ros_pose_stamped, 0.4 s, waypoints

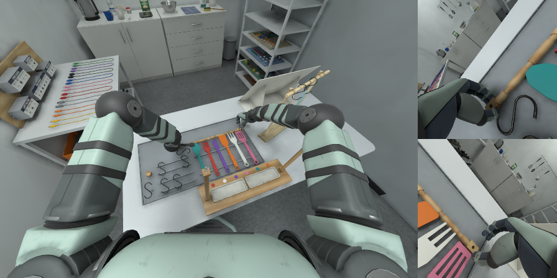R 668 -186 65, -1 0 -100, 94 33 -1, 34, tips 13 16 105, 20 63 105, 6 63 105, -8 34 56. L 544 178 21, 0 1 -100, -94 -34 0, 15, tips 13 -25 105, 20 -53 105, 6 -53 105, -8 -34 50. Base. Head 0 55. Camera 128 0 696, 57 0 -82, 0 -100 0
right_pose: {position: {x: 0.6680, y: -0.1856, z: 0.0648}, orientation: {x: -0.578, y: -0.816, z: 0.003, w: 0.004}}
right_gripper: {position: 0.0344}
right_thumb: {thumb_x: 0.0130, thumb_y: 0.0160, thumb_z: 0.1047}
right_index: {index_x: 0.0202, index_y: 0.0628, index_z: 0.1051}
right_middle: {middle_x: 0.0058, middle_y: 0.0632, middle_z: 0.1048}
right_ring: {ring_x: -0.0082, ring_y: 0.0337, ring_z: 0.0556}
left_pose: {position: {x: 0.5442, y: 0.1781, z: 0.0209}, orientation: {x: -0.818, y: 0.575, z: 0.002, w: 0.003}}
left_gripper: {position: 0.0152}
left_thumb: {thumb_x: 0.0129, thumb_y: -0.0248, thumb_z: 0.1045}
left_index: {index_x: 0.0204, index_y: -0.0526, index_z: 0.1052}
left_middle: {middle_x: 0.0057, middle_y: -0.0527, middle_z: 0.1055}
left_ring: {ring_x: -0.0083, ring_y: -0.0338, ring_z: 0.0495}
base: {forward: 0.0000, left: 0.0000, turn_left: 0.000}
head: {pan: 0.002, tilt: 0.960}

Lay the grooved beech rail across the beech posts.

right_pose: {position: {x: 0.6724, y: -0.1658, z: 0.0633}, orientation: {x: -0.578, y: -0.816, z: -0.002, w: -0.001}}
right_thumb: {thumb_x: 0.0128, thumb_y: 0.0162, thumb_z: 0.1047}
right_index: {index_x: 0.0201, index_y: 0.0636, index_z: 0.1050}
right_ring: {ring_x: -0.0079, ring_y: 0.0337, ring_z: 0.0551}
left_pose: {position: {x: 0.5470, y: 0.1955, z: 0.0216}, orientation: {x: -0.853, y: 0.523, z: 0.003, w: 0.002}}
left_gripper: {position: 0.0000}
left_thumb: {thumb_x: 0.0140, thumb_y: -0.0392, thumb_z: 0.1004}
left_index: {index_x: 0.0192, index_y: -0.0456, index_z: 0.1029}
left_middle: {middle_x: 0.0052, middle_y: -0.0454, middle_z: 0.1028}
left_ring: {ring_x: -0.0083, ring_y: -0.0348, ring_z: 0.0480}
